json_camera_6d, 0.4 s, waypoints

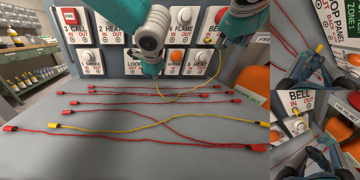R 314 -157 297, 55 20 81, 34 83 -44, 0, tips 0 23 79, 17 0 124, 0 -6 96, -17 0 123. L 77 -67 402, 18 30 94, -28 -90 34, 0, tips 0 -23 79, 6 0 124, 0 6 96, -10 0 125. Base. Head 0 32. Camera 244, 0 -85 -53
{"right": {"position": [0.314, -0.157, 0.297], "rotation": [0.761, -0.523, -0.385, 0.345, 0.828, -0.442], "gripper": 0.000, "thumb": [0.000, 0.023, 0.079], "index": [0.017, 0.000, 0.124], "middle": [0.000, -0.006, 0.096], "ring": [-0.017, 0.000, 0.123]}, "left": {"position": [0.077, -0.067, 0.402], "rotation": [-0.944, 0.322, 0.074, -0.279, -0.898, 0.340], "gripper": 0.000, "thumb": [0.000, -0.023, 0.079], "index": [0.006, 0.000, 0.124], "middle": [0.000, 0.006, 0.096], "ring": [-0.010, 0.000, 0.125]}, "base": [0.000, 0.000, 0.000], "head": [0.000, 0.556]}

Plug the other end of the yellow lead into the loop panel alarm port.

{"right": {"position": [0.314, -0.158, 0.297], "rotation": [0.761, -0.522, -0.386, 0.345, 0.828, -0.442], "gripper": 0.000, "thumb": [0.000, 0.023, 0.085], "index": [0.017, 0.000, 0.123], "middle": [0.000, -0.011, 0.087], "ring": [-0.017, 0.000, 0.123]}, "left": {"position": [0.103, -0.074, 0.449], "rotation": [-0.937, 0.283, 0.205, -0.201, -0.916, 0.346], "gripper": 0.000, "thumb": [0.000, -0.024, 0.084], "index": [-0.003, 0.000, 0.119], "middle": [0.000, 0.012, 0.086], "ring": [-0.003, 0.000, 0.121]}, "base": [0.000, 0.000, 0.001], "head": [0.000, 0.555]}
